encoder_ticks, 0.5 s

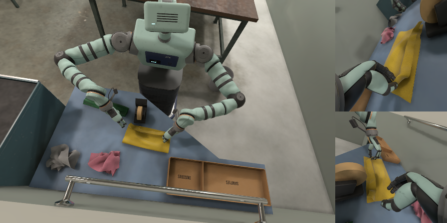R joints 65 76 -42 120 100 -60 38, 520 -157 91, -7 21 -97, 77 64 8, 27, tips 12 19 104, 18 59 105, 3 59 105. L joints 81 62 -66 112 78 -63 52, 556 99 23, 0 0 -100, -76 65 0, 1, tips 14 -35 102, 18 -48 104, 3 -49 104. Torso joints 119. Base. Camera 810 32 875, -44 5 -90, -11 99 11
2790,2914,1565,3413,3181,1361,2482,27,12,19,104,18,59,105,3,59,105,2967,2748,1298,3327,2933,1329,2639,1,14,-35,102,18,-48,104,3,-49,104,119,0,0,2048

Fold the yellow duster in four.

2790,2914,1565,3413,3180,1361,2482,28,12,19,104,18,59,105,3,59,105,2979,2785,1308,3374,2960,1310,2659,0,14,-39,101,17,-44,103,3,-48,104,119,0,0,2048
